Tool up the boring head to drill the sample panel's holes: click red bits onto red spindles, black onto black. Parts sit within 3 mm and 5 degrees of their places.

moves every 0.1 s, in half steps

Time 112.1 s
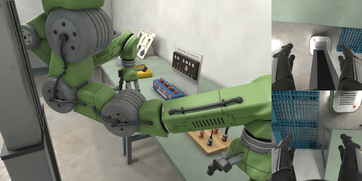C527 R563609325500600500460500591126t518426647i518574647m482574647r482426647e494570352 L493609448500600500541500409126t518574647i518426647m482426647r482574647e421572452

R498498501 L498500501
B500501504
B501505513
B502511527
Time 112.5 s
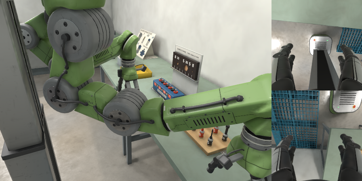C527 R564610329500600501457499590126t518426647i518574647m482574647r482426647e495569354 L492609450500600500543500410126t518574647i518426647m482426647r482574647e420572453

B504517541
B504521552
B505525562
B505528570
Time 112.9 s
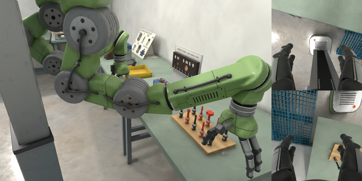C527 R571609362500600500443500582126t518426647i518574647m482574647r482426647e498569372 L480610470500600500557500418126t518574647i518426647m482426647r482574647e410572459

B505531575
L496498497 B505531577
B505531576
B505529574
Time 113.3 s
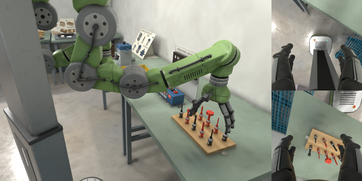C527 R572609406500600500426500568126t518426647i518574647m482574647r482426647e499569400 L459609491500600500574500432126t518574647i518426647m482426647r482574647e393572465

B504527568
B504524561
B504521550
B503515538
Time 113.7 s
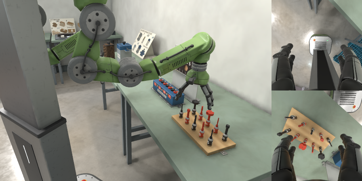C527 R565609439500600500416500554126t518426647i518574647m482574647r482426647e494569422 L440609504500600500584500446126t518574647i518426647m482426647r482574647e379572467

B502510525
B501504511
hold
hold
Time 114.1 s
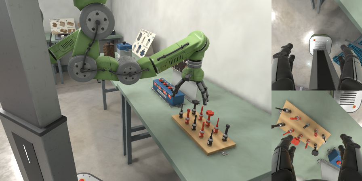C527 R564609445500600500414500552126t518426647i518574647m482574647r482426647e493569427 L437609506500600500586500448126t518574647i518426647m482426647r482574647e375572467

R504500498500490500500t500505500i500495500m500495500r500505500 B500500500
R503498501500482500500t500510500i500490500m500490500r500510500
R504498505500478500500t500512500i500489500m500489500r500511500e511502504
R509498505500478500500t500510500i500489500m500489500r500511500
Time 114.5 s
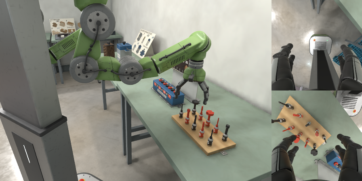C527 R566610445500600500409500541110t518437647i518563647m482563647r482437647e494569428 L437610506500600500586500448126t518574647i518426647m482426647r482574647e375572467

R513500505500476500500t500507500i500489500m500489500r500511500
R519498502502476499500t500505500i500489500m500489500r500511500
R520500504502478499500t500505500i500489500m500489500r500511500
R520500504499478498500t500506500i500489500m500489500r500511500
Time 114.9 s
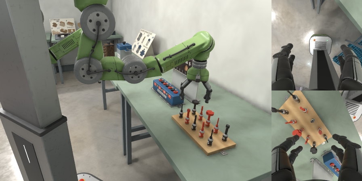C527 R570610446499600500403499525089t518445647i518550647m482550647r482450647e498568428 L437609506500600500586500448126t518574647i518426647m482426647r482574647e375572467

R520500504499478498500t500507500i500489500m500489500r500511500
R518498505500478500500t500508500i500489500m500489500r500511500
R518498505500478500500t500509500i500489500m500489500r500511500
R518498505502478499500t500509500i500489500m500489500r500511500
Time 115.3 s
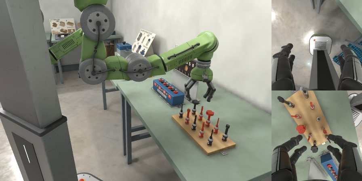C527 R574610447499600500400499508066t518455647i518537647m482537647r482463647e502567430 L437609506500600500586500448126t518574647i518426647m482426647r482574647e375572467

R520498504502478499500t500509500i500495500m500495500r500505500
R520500504501476497500t500509500i500495500m500495500r500505500
R520500504499476498500t500507500i500499500m500499500r500501500
R518498505500478500500t500507499i500486497m500486497r500514497
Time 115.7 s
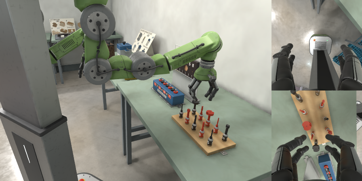C527 R579610448499600500400499491051t518465647i518532647m482532647r482468647e506566430 L437609506500600500586500448126t518574647i518426647m482426647r482574647e375572467

R518498505502478499500t500502500i500498500m500498500r500502500
R517498503501478497500t500505499i500495499m500495499r500505499
R512498503499478498500t500502500i500505501m500505501r500495501
R510496502500478500500
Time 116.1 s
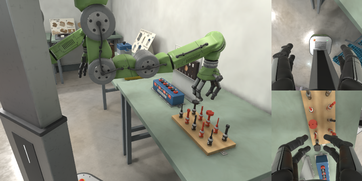C527 R583610449499600500403499475042t518469646i518528646m482528646r482472646e509564431 L437609506500600500586500448126t518574647i518426647m482426647r482574647e375572467

R505500502500478500500
R504498500502480499500
R500498500502486499500
hold
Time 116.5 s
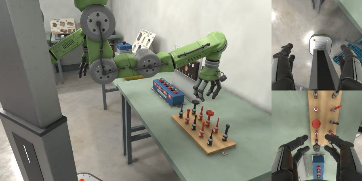C527 R584610450499600500407500463045t518469646i518530647m482530647r482470647e511563431 L437609506500600500586500448126t518574647i518426647m482426647r482574647e375572467

hold
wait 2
R496498500
R493496499
hold
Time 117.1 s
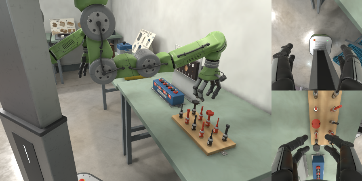C527 R584610450500600500407500463045t518469646i518530647m482530647r482470647e510563431 L437609506500600500586500448126t518574647i518426647m482426647r482574647e375572467

hold
hold
R503520496
R505544493499502498500
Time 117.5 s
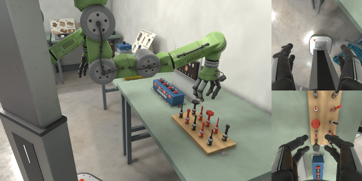C527 R584612449500600500407500463045t518469646i518530647m482530647r482470647e510564431 L437609506500600500586500448126t518574647i518426647m482426647r482574647e375572467

R505568488
R504580489
R501580493
R498570496500502500500e496524497
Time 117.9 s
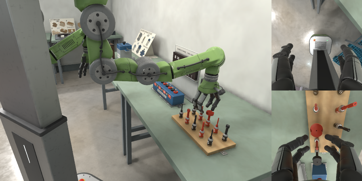C527 R585625448500600500407499464045t518469646i518530647m482530647r482470647e510572431 L437609506500600500586500448126t518574647i518426647m482426647r482574647e375572467

R497552499
R497534499501502497500
R497516499
R497504499
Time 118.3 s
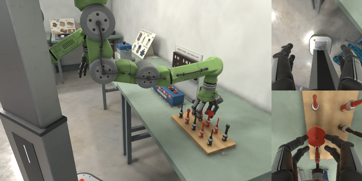C527 R585636447500600500406500465045t518469646i518530647m482530647r482470647e510575431 L437609506500600500586500448126t518574647i518426647m482426647r482574647e375572467

hold
hold
Rm500491500r500509500
Rm500488499r500512499
Rm500484496r500516496
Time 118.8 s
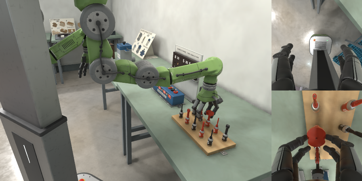C527 R585636448500600500406500465045t518469646i518530647m482524647r482476647e510575431 L437609506500600500586500448126t518574647i518426647m482426647r482574647e375572467

Rm500485495r500515495
Rm500485494r500515494
Rm500485494r500514494
Rm500486493r500514493
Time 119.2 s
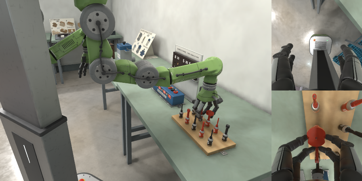C527 R585636448500600500406500465045t518469646i518530647m482513643r482488643e510575430 L437609506500600500586500448126t518574647i518426647m482426647r482574647e375572467

Rm500486493r500514493
hold
hold
R497482499
R497462499
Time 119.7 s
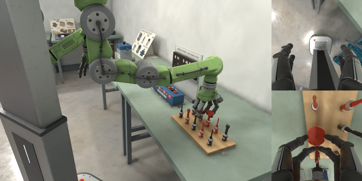C527 R585634448500600500406500465045t518469647i518530647m482513643r482488643e510574430 L437609506500600500586500448126t518574647i518426647m482426647r482574647e375572467

R499440498
R498424501
R494406510
R485402525
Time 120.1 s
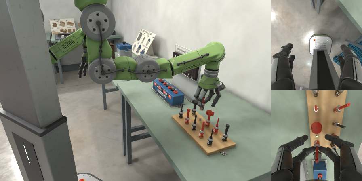C527 R585618449501600500406501465045t518469647i518530647m482513643r482488643e510568431 L437609506500600500586500448126t518574647i518426647m482426647r482574647e375572467

R473426555
R463458585
R457482599
R456492602
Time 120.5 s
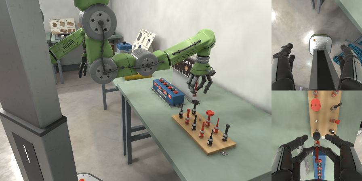C527 R578610467500600500406500465045t518469647i518530647m482513643r482488643e508564437 L437609506500600500586500448126t518574647i518426647m482426647r482574647e375572467

R454500602
R454500602
R455500600
R453498601
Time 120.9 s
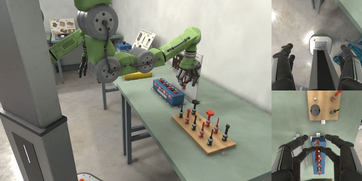C527 R570610486500600499406500465045t518469647i518530647m482513643r482488643e506565446 L437609506500600500586500448126t518574647i518426647m482426647r482574647e375572467

R454498602
R456500602
R456500602
R453500601
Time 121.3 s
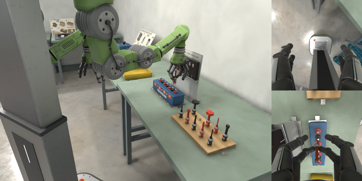C527 R560611511500600499406500465045t518469647i518530647m482513643r482488643e506564457 L437609506500600500586500448126t518574647i518426647m482426647r482574647e375572467

R455498600
R455500600
R457500599
R459502593
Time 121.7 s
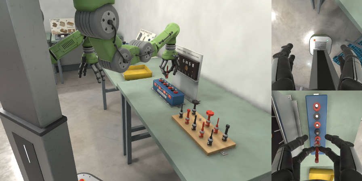C527 R551611532500600499406500465045t518469647i518530647m482513643r482488643e505561470 L437609506500600500586500448126t518574647i518426647m482426647r482574647e375572467

R465508579
R473512562
R483512542
R490510525
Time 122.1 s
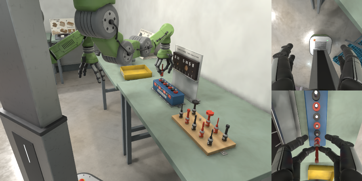C527 R546614545500600499406500465045t518469647i518530647m482513643r482488643e505558479 L437609506500600500586500448126t518574647i518426647m482426647r482574647e375572467

R494504510
R498500501
hold
hold
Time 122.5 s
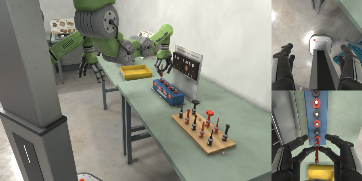C527 R546615545500600500406500465045t518469647i518530647m482513643r482488643e505558480 L437609506500600500586500448126t518574647i518426647m482426647r482574647e375572467

hold
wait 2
R500498496
hold
hold
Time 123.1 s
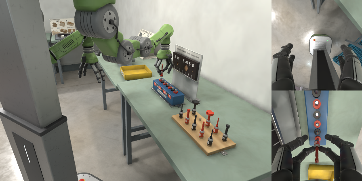C527 R546615545500600500406500465045t518469647i518530647m482513643r482488643e505558480 L437609506500600500586500448126t518574647i518426647m482426647r482574647e375572467

R499498498
hold
R496500497
R494504496
R494510496
R496512497
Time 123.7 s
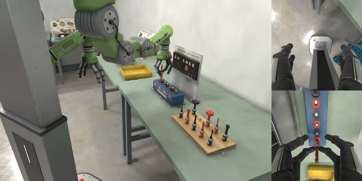C527 R546616545500600500406500465045t518469647i518530647m482513643r482488643e504559480 L437609506500600500586500448126t518574647i518426647m482426647r482574647e375572467

R497512499
R499512498500500500500
R499512498
hold
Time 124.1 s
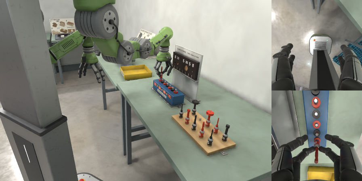C527 R546619545500600500406500465045t518469647i518530647m482513643r482488643e504560480 L437609506500600500586500448126t518574647i518426647m482426647r482574647e375572467

hold
hold
R498510496
R498518496
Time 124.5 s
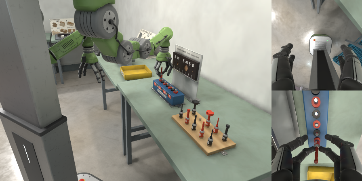C527 R546619545500600500406500465045t518469647i518530647m482513642r482488643e504561480 L437609506500600500586500448126t518574647i518426647m482426647r482574647e375572467

R498522496
R498524496
R497528495
R499532494
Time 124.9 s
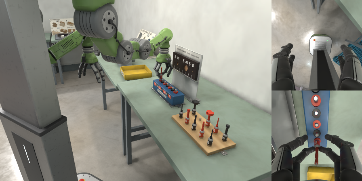C527 R545622545500600501406501465045t518469647i518530647m482513642r482488642e505562480 L436609505500600500586500448126t518574647i518426647m482426647r482574647e375572467

R498532496
R498536496
R498536496
hold
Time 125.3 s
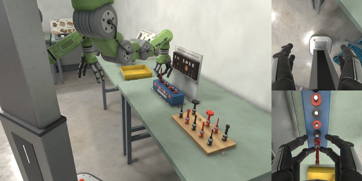C527 R546622545500600502406501465045t518469647i518530647m482514641r482488641e505562480 L436609505500600500586500448126t518574647i518426647m482426647r482574647e375572467

R498520496
R498506496
R498496496
R498488496e500486504
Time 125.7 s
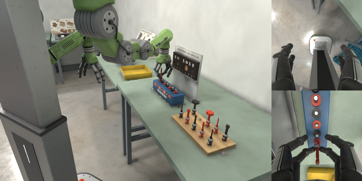C527 R546622545500600501406500465045t518469647i518530647m482514642r482488641e505562480 L437610506500600500586500448126t518574647i518426647m482426647r482574647e375572467

R498488496e500486504
Re502492504
hold
R498494496
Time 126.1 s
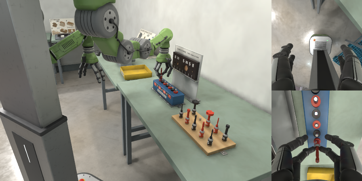C527 R545621545500600500406500465045t518469647i518530647m482513643r482488642e504560480 L437609506500600500586500448126t518574647i518426647m482426647r482574647e375572467

Rr500514493
Rm500505499r500494499
Rm500507498r500493498
hold
Rm500510501r500490501
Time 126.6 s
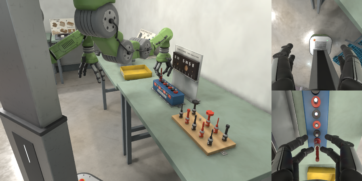C527 R546620545500600500406500465045t518469647i518530647m482518641r482483641e504560480 L437609506500600500586500448126t518574647i518426647m482426647r482574647e375572467

Rm500514504r500485504
Rm500510503r500489503
Rm500506503r500493503
Rm500503502r500497502
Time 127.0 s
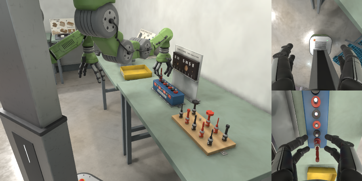C527 R546620545500600500406500465045t518469647i518530647m482531645r482470645e504560480 L437609506500600500586500448126t518574647i518426647m482426647r482574647e375572467

Rm500501502r500498502
hold
Rr500500501
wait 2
R506496479
R512492461
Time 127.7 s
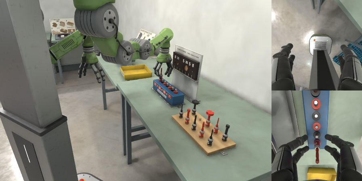C527 R546620544500600500406500465045t518469647i518530647m482531646r482469646e504561479 L437609506500600500586500448126t518574647i518426647m482426647r482574647e375572467

R521490439
R528488424
R535490407
R540492398
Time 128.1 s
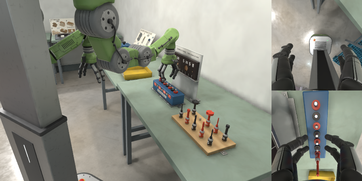C527 R553618526500600501406501465045t518469647i518530647m482531646r482469646e504566468 L437609506500600500586500448126t518574647i518426647m482426647r482574647e375572467

R541496393
R543498392
R541500393
R542500395
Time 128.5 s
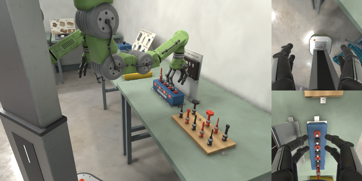C527 R562618504500600501406501465045t518469647i518530647m482531646r482469646e504570455 L437609506500600500586500448126t518574647i518426647m482426647r482574647e375572467

R543500392
R543500392
R543500392
R542500395
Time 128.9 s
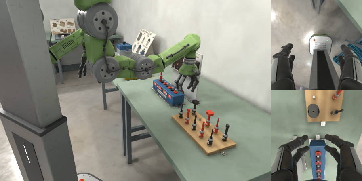C527 R571618481500600501406500465045t518469647i518530647m482531646r482469646e505571444 L437609506500600500586500448126t518574647i518426647m482426647r482574647e375572467

R542500395
R541500393
R541500393
R542498395
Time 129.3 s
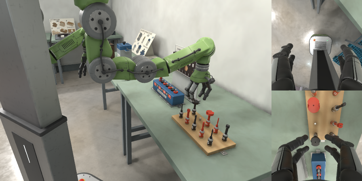C527 R580618459500600500406500465045t518469647i518530647m482531646r482469646e507571435 L437609506500600500586500448126t518574647i518426647m482426647r482574647e375572467

R542498395
R542498395
R542498395
R542498395
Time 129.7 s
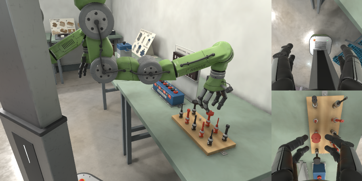C527 R589618436500600500406500465045t518469647i518530647m482531646r482469646e513569428 L437609506500600500586500448126t518574647i518426647m482426647r482574647e375572467

R540498396
R539498397
R533498408
R529498423
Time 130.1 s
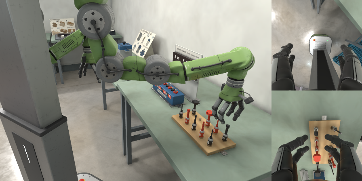C527 R597618416499600500406500465045t518469647i518530647m482531646r482469646e520566420 L437609506500600500586500448126t518574647i518426647m482426647r482574647e375572467

R520496446
R513498463
R506498479
hold
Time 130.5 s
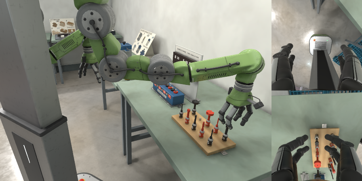C527 R600618409500600500406500465045t518469647i518530647m482531646r482469646e523564416 L437609506500600500586500448126t518574647i518426647m482426647r482574647e375572467

hold
hold
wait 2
R496498502
hold
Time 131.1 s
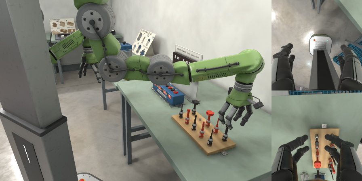C527 R600618409500600500406500465045t518469647i518530647m482531646r482469646e523564416 L437609506500600500586500448126t518574647i518426647m482426647r482574647e375572467

hold
hold
R496512500
R497528499
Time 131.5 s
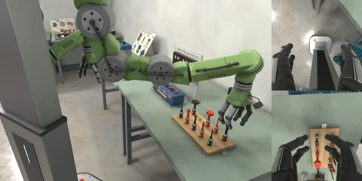C527 R600619409500600500406500465045t518469647i518530647m482531646r482469646e523565416 L437609506500600500586500448126t518574647i518426647m482426647r482574647e375572467

R497546499
R500552500
R498552501
R497546499
